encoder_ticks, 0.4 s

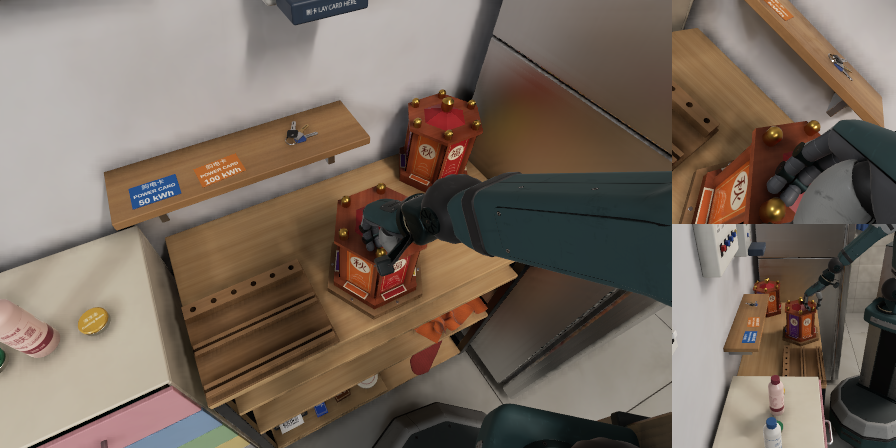R joints 51 -5 138 14 0, 321 -298 192, -4 5 -100, 62 -78 -6, 26, tips 15 26 124, 24 67 126, 6 67 125. Torso joints 576. Base. Camera 317 54 730, 13 -58 -80, -98 -20 -1
2628,1995,3614,2202,2052,26,15,26,124,24,67,126,6,67,125,576,0,0,2048

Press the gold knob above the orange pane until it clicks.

2628,1972,3593,2251,2051,26,15,25,125,24,68,126,6,67,125,576,0,0,2048
